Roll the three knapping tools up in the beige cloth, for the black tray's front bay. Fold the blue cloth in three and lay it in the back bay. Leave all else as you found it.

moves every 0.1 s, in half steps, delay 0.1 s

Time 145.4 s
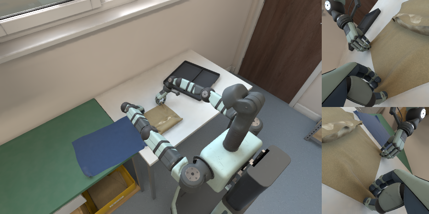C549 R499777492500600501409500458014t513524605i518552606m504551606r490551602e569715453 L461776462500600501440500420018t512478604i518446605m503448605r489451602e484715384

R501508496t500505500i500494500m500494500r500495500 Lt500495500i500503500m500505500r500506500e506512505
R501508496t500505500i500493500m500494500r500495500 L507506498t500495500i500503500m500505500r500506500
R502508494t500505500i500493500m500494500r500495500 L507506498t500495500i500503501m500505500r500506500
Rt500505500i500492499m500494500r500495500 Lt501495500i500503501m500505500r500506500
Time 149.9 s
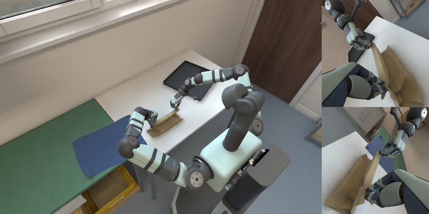C549 R525755457500600500409500458000t513532605i520541605m502540606r490538602e610676458 L488754428500600501440500420000t513468605i520458606m502460606r489462603e465681343

R533532462 L531534458
R527536466 L526536464
R524538470 L522538469
R522538476e504522511 L518538474
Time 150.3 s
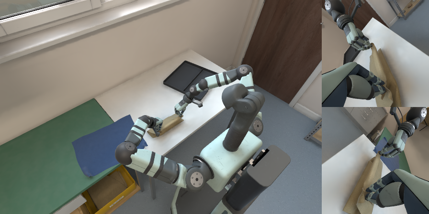C549 R531762449500600500409500458000t513532605i520541605m502540606r490538602e614678459 L495761420500600501440500420000t513468605i520458606m502460606r489462603e463684340

R517538483e501524511 L515540478
R513540487 L510540485
R509536492 L506536489
R505522497 L504520495
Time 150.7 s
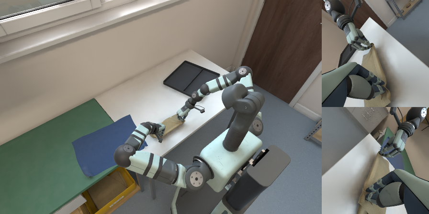C549 R534771445500600500409500458000t513532605i520542605m502540606r490538602e614683461 L498770417500600500440501420000t513468605i520458606m502460606r489462603e461688340

hold
L500502497
hold
hold
hold
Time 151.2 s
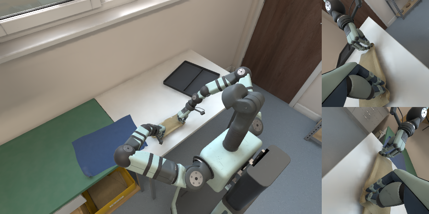C549 R535772445500600500409500458000t513532605i520542605m502540606r490538602e614683461 L498771416500600501440501420000t513468605i520458606m502460606r489462603e461688340

hold
R504500501t501517493i496491496m502496497r500502500 L498500496t501482493i497509496m501504498r500498500
R506500502t500503498i498502500m501507500r499510501 L497500495t500497498i498497500m500492500r499490501
R507500503t500486500i498518501m501519501r499521501 L496500492t500514499i499481501m500482500r499480501
R507498503t500479500i499519500m500523499r500527501 L496500492t500521500i500480500m500478500r499475500
R506496502t500478500i499521498m501520499r500519500 L497498495t500522500i499482499m501483499r501481500
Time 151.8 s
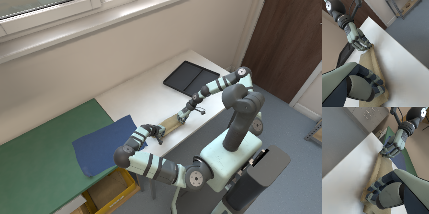C549 R536772446500600500409500458018t513524605i518555607m503555606r489556603e615683461 L497771415500600500440500420018t513475605i519444607m502446606r488445603e461688339

R504496501t500488500i500512499r501510499 L497496495t500512500i499490499m501488500r502490499
R506496502t500496500m501504500 L495496493m501495500r501496499
R507492501i500501500m500501500 L496492492e498504493
R509482502 L496480492e499498489
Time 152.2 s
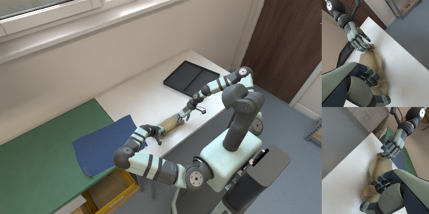C549 R537771446500600500409500458041t513512605i518566605m504566605r489566603e616683461 L496770414500600500440500420041t513487605i518434606m503435606r489435602e461688337

R510468503 L495466491e502488484
R510442500 L496444492e506476479
R508428499 L499428494e510470478
R506450499 L501450496
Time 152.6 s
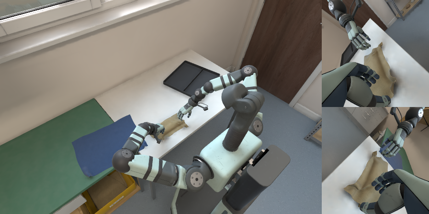C549 R539760447500600500409500458040t513513605i518566605m503566605r489566603e622677458 L495759413500600501440501420041t513488605i518434606m503435606r489434602e462683332

hold
R499498502 L499498502
hold
hold
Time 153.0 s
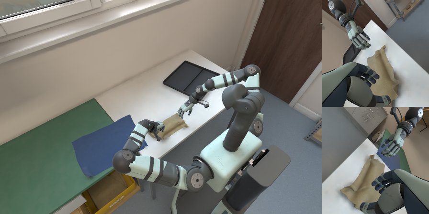C549 R539758447500600499409500458040t513513605i518566605m503566605r489566603e622677457 L495757413500600500440500420041t513488605i518434606m503435606r489434602e462682331

hold
R502498497 L502496497
hold
R501498498
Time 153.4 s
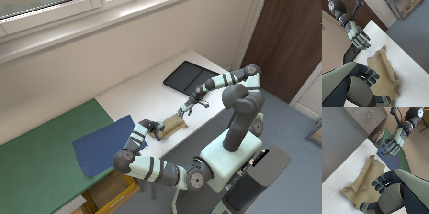C549 R539758447500600499409500458040t513513605i518566605m503566605r489566603e623676457 L495757413500600500440500420041t513488605i518434606m503435606r489434602e463682331

hold
hold
R481494495502524501500t500499500i500501500m500502500r500502500 L481492479500490500500t500497500i500502500m500502500r500502500
R461492494502548501500t500495500i500505500m500505500r500505500 L456486462500480500500t500493500i500506500m500506500r500505500
R452490490500556500500t500492500i500508500m500508500r500508500 L445484453500476500500t500494500
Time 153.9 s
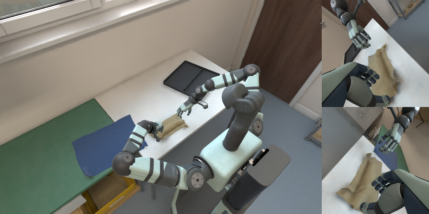C549 R535757447500600500403500475043t513512605i518567605m503567605r489568603e620675456 L490755409500600500446500416036t513485605i518436606m503437606r489436602e462683325

R452490490500558500500t500489500i500511500m500510500r500510500 L445484453500476500500t500490498i500505499m500503499r500504500
R455490492500558500500t500488500i500511500m500511500r500511500 L447484455500478500500t500499500i500502500m500501500r500501500
R454490494499558502500t500488500i500509501m500512500r500512499e431476481 L448484456499478502500r500501500
R454490494500558503500t500489499i500511500m500512500r500510499 L448484456499476502500t500502501
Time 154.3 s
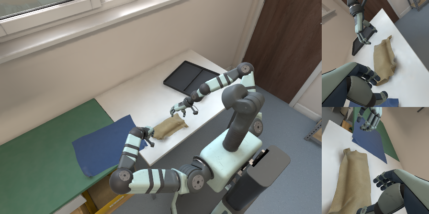C549 R524755445501600500402501519070t513498605i518581606m503580605r489581603e607669452 L478752399500600500462500408027t513480604i518441605m503440605r489439602e463686310

R455490492500556503500t500491498i500509499m500510500r500508500 L447484458500476500500t500501500
R455490492500556500500r500505500 L447484455500478500500
R455492492500558500500t500497499r500504500 L447484455499478502500
R455492492499558502500r500502500 L447484458499476502500
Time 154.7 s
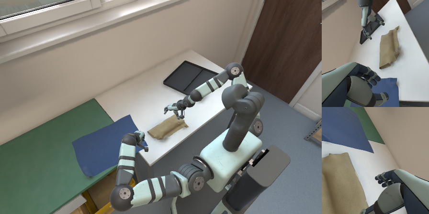C549 R513753444501600500419500559080t513490603i518589604m503590606r489589602e587663442 L466749389500600500479500402028t513481604i518441606m503440606r489440602e464692298

R458490495499554502500 L452484461500478500500
R477494497499534502500 L473490476500488500500
L493496492499496502500
hold
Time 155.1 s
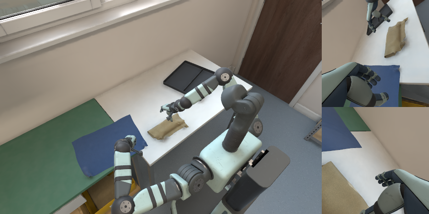C549 R507752443500600500437500578080t513489603i518589604m503590606r489590602e576663434 L459747384500600501489501401028t513481604i518441606m503440606r489440602e466695294

hold
hold
hold
hold
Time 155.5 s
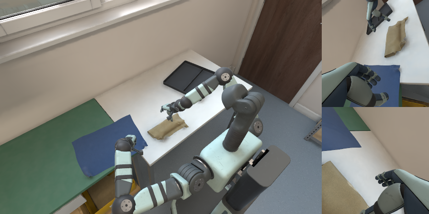C549 R507752444500600500437500578080t513489603i518589604m503590606r489590602e577663434 L459747384500600500489500401028t513481604i518441606m503440606r489440602e466695294

L502498501
hold
hold
hold
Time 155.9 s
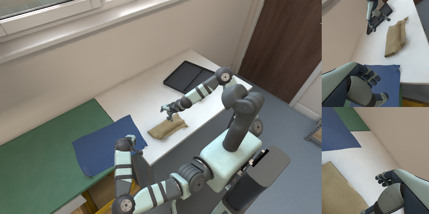C549 R507752444500600500437500578080t513489603i518589604m503590606r489590602e577663434 L459747384500600500489500401028t513481604i518441606m503440606r489440602e466695294

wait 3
R504532495500502500500
R505564491500504500500
R503570493e463542511
R504560495e470540512
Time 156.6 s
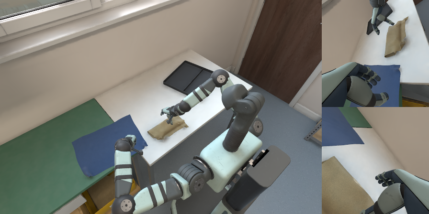C549 R508763442500600500438500579080t513489603i518589604m503590606r489590602e571669436 L459747384500600500489500401028t513481604i518441606m503440606r489440602e466695294

R504552498e474536507
R504546498e478532505
R503538500e481528505
R503528500e485522503
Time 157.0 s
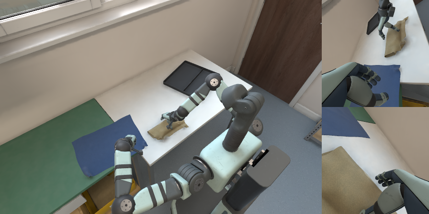C549 R508773442500600500438500579080t513489603i518589604m503590606r489590602e566675437 L459747384500600500489500401028t513481604i518441606m503440606r489440602e466695294

R503514500
hold
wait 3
R502498501
R502498504
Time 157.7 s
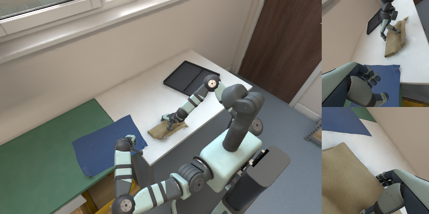C549 R508775442500600500438500579080t513489603i518589604m503590606r489590602e566677437 L459747384500600500489500401028t513481604i518441606m503440606r489440602e466695294

hold
R503500500
hold
hold
Rt500506501i500495501m500498499r500498500
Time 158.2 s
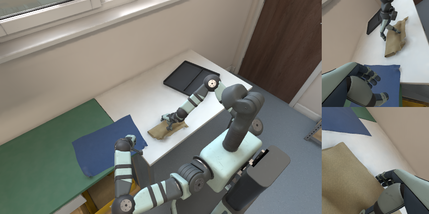C549 R508775443500600500438500579080t513489603i518589604m503590606r489590602e566677437 L459747384500600500489500401028t513481604i518441606m503440606r489440602e466695294

Rt500509501i500491501m500495499r500495500
Rt500512501i500489501m500492500r500492500
Rt500512500i500489500m500490500r500490500
Rt500512500i500489500m500489500r500489500
Rt500513500i500497500m500488500r500489500
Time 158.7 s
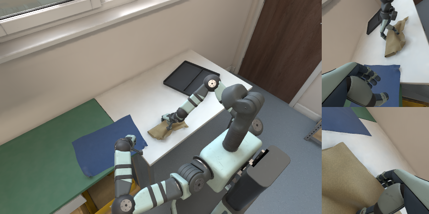C549 R508775443500600500438500579067t513500604i518579605m503581605r489581602e566677437 L459747384500600500489500401028t513481604i518441606m503440606r489440602e466695294

Rt500502500i500499500m500488500r500489500
Rt500507501i500495501m500499501r500499500
Rt500519500i500489501m501496500r500498500
Rt500531497i500484500m501494499r501497500
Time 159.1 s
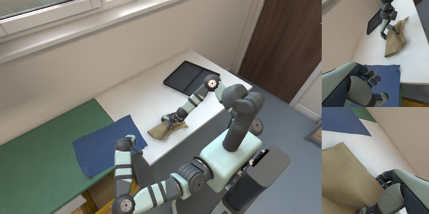C549 R508775443500600500438500579066t514499604i518578605m503578606r489576602e566677437 L459747384500600500489500401028t513481604i518441606m503440606r489440602e466695294

Rt501535495i500481499m500491499
Rt501535496
hold
hold
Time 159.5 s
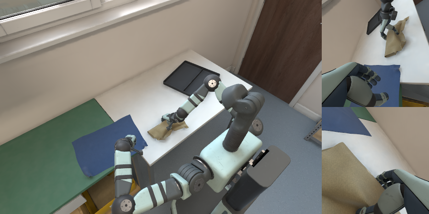C549 R508775442500600500438500579065t514500604i518578605m503579605r489577602e566677437 L459747384500600500489500401028t513481604i518441606m503440606r489440602e466695294

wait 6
R503494500
R503484500
R502474501
R502466501
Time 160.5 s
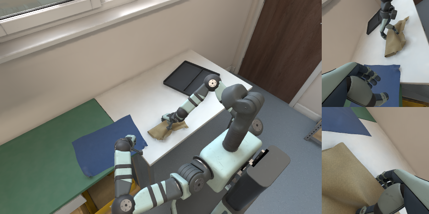C549 R508774442500600500438501579065t514501604i518578605m503579605r490577602e567675437 L459747384500600500489500401028t513481604i518441606m503440606r489440602e466695294

R503458500
R504452498
R502450497
R501452498
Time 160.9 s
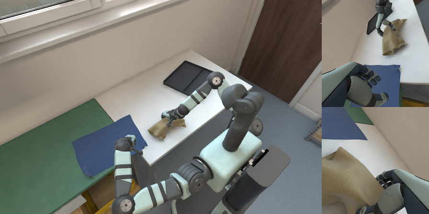C549 R508765442500600500438500579065t514501604i518578605m503579605r490577602e571669436 L459747384500600500489500401028t513481604i518441606m503440606r489440602e466695294

R503470500
R503488500
hold
hold
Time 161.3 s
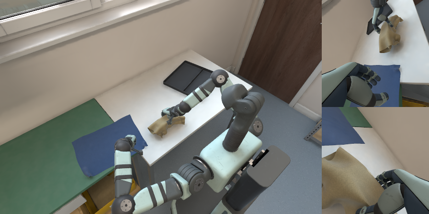C549 R508760442500600500438500579065t514501604i518578605m503579605r490577602e572667435 L459747384500600500489500401028t513481604i518441606m503440606r489440602e466695294

hold
hold
hold
hold
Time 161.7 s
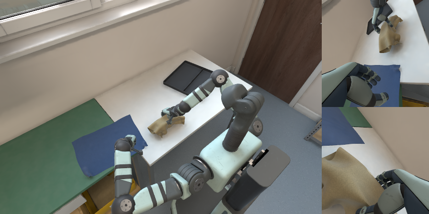C549 R508760442500600500438500579065t514501604i518578605m503579605r490577602e572667435 L459747384500600500489500401028t513481604i518441606m503440606r489440602e466695294

R518486525
R534472550500496500500
R541468561500494500500
R542470559e562496534
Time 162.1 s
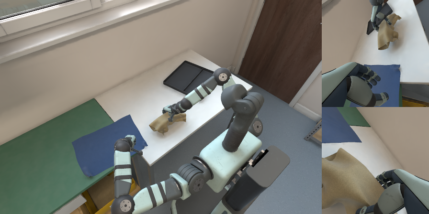C549 R512757450500600500437500577065t514501604i518578605m503579605r490577602e582664440 L459747384500600500489500401028t513481604i518441606m503440606r489440602e466695294

R541472558502496501500e561500533
R541476561502494501500
R545482569500494500500
R553488578501494498500
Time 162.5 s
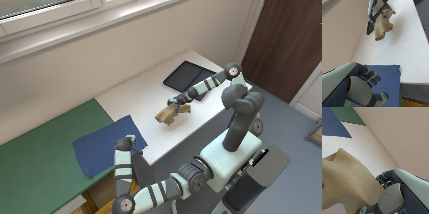C549 R521752463500600500434500575065t514501604i518578605m503579605r490577602e596665447 L459747384500600500489500401028t513481604i518441606m503440606r489440602e466695294

R555492582500494500500
R553494581500494500500
R553496581500494500500
R553496581502494501500
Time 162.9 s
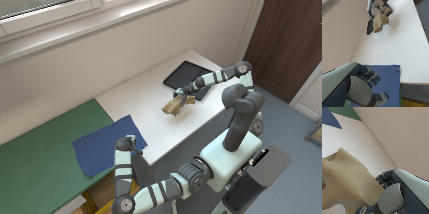C549 R532751481500600500430500572065t514501604i518578605m503579605r490577602e611668452 L459747384500600500489500401028t513481604i518441606m503440606r489440602e466695294

R554498579502492501500
R554496579500492500500e543530517
R552496580500494500500
R552498580501494498500
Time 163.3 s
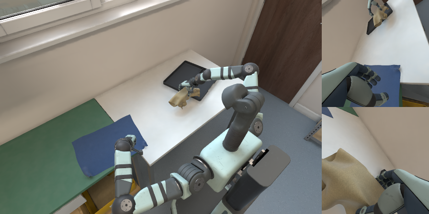C549 R544751499500600500426500568065t514501604i518578605m503579605r490577602e621674456 L459747384500600500489500401028t513481604i518441606m503440606r489440602e466695294

R553498578501494498500
R553496578500494500500
R552496580502492501500
R552496580502492501500
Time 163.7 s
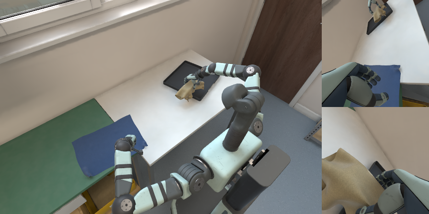C549 R555751517500600500423500564065t514501604i518578605m503579605r490577602e624679458 L459747384500600500489500401028t513481604i518441606m503440606r489440602e466695294

R553498578500494500500
R551498577500494500500
R551496577500494500500
R551498577502494501500
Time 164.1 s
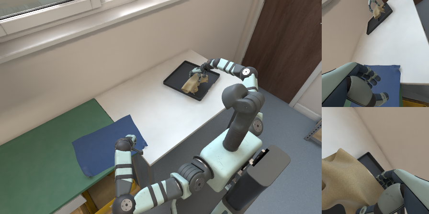C549 R566752535500600499420500559065t514501604i518578605m503579605r490577602e619686462 L459747384500600500489500401028t513481604i518441606m503440606r489440602e466695294

R543510568503496500500
R538524556503496500500
R526538531
R517550508
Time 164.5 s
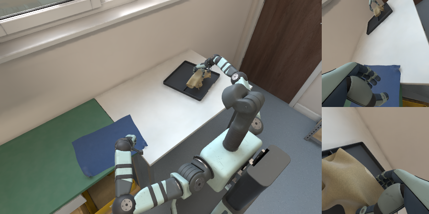C549 R575756549500600500417500556065t514501604i518578605m503579605r490577602e611701466 L459747384500600500489500401028t513481604i518441606m503440606r489440602e466695294

R513548493
R518540484500500500500
R522530482
R525524482
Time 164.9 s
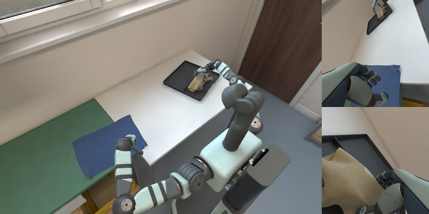C549 R579767548500600500417500556065t514501604i518578605m503579605r490577602e616703466 L459747384500600500489500401028t513481604i518441606m503440606r489440602e466695294

R522520482
R522516482i499481500
R520512485
R517510485
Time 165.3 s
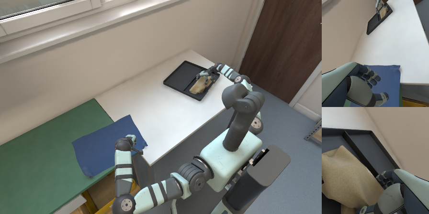C549 R583772544500600500417500556065t514501605i518578605m503579605r490577602e622702466 L459747384500600500489500401028t513481604i518441606m503440606r489440602e466695294

R510504490
hold
hold
hold
R501496496
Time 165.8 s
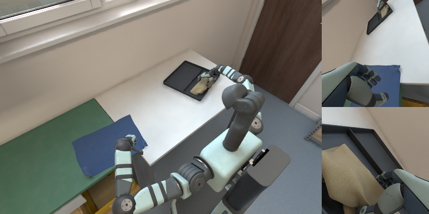C549 R585774543500600500417500556064t514501605i517578605m503579605r490577602e624702465 L459747384500600500489500401028t513481604i518441606m503440606r489440602e466695294

R502496494
hold
hold
hold
R500498497t500532497i500482500m501492500r500497500
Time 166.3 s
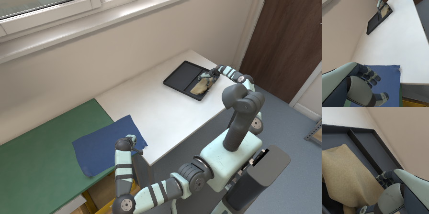C549 R585774543500600500417500556064t514501605i517578605m503579605r490577602e624701465 L459747384500600500489500401028t513481604i518441606m503440606r489440602e466695294

R500500497t499519501i500490502m501497501r500501500
Rt498501501i500501501m501504500r500506500
R501494496t498491500i500506500m501506500r500508500
R501492496t499490498i500507499m500507499r500508500
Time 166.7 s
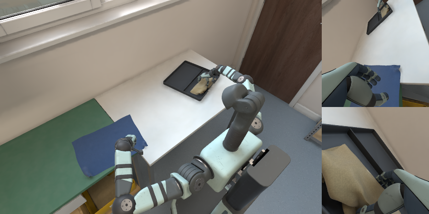C549 R585774543500600500417500556068t513500605i518581606m503582606r490582602e624701465 L459747384500600500489500401028t513481604i518441606m503440606r489440602e466695294

R501492498t500490498i500507499m500505500
R501484498t500496499i500503499m500502499r500502500
R501476498t500499500m500499500
R502466497i500499500m500499500
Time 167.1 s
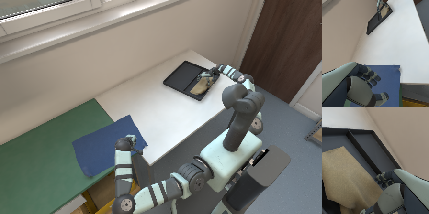C549 R585771543500600500417500556080t513491604i518587605m503586605r489587602e624699465 L459747384500600500489500401028t513481604i518441606m503440606r489440602e466695294

R501458496
R501448496
R500438497
R500430497
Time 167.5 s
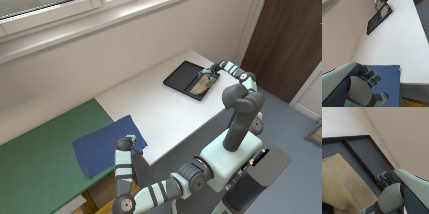C549 R585760543500600500417500556080t512492604i518586605m503586605r489587602e625693463 L459747384500600500489500401028t513481604i518441606m503440606r489440602e466695294

R501432496
R502458497
R501486498
hold
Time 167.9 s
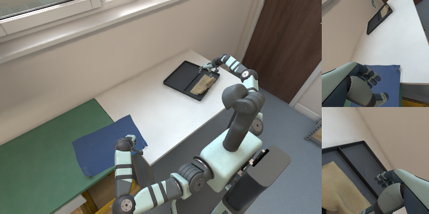C549 R585751543500600500417500556080t512492604i518586605m503586605r489587602e625689462 L459747384500600500489500401028t513481604i518441606m503440606r489440602e466695294

R501500498
hold
hold
R456500472500492500500t500505500i500495500m500496500r500497500 L521502519500484500500
R410502449500482500500t500509500i500491500m500493500r500493500 L542506541500468500500e491474534
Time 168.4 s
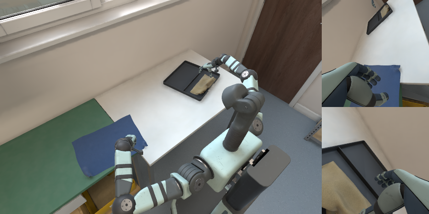C549 R584751542500600500417500555080t512492604i518586605m503586605r489587602e624688462 L459747385500600500491500400028t513481604i518441606m503440606r489440602e465694295

R394502441501478498500t500511500i500489500m500490500r500490500 L550508550501462498500
R395504442500480500500t500511500i500489500m500489500r500489500 L548508549501460498500
R395502442500480500500t500511500i500489500m500489500r500489500 L549508547500462500500
R397502440500480500500t500512500i500489500m500489500r500489500 L550506550503462500500
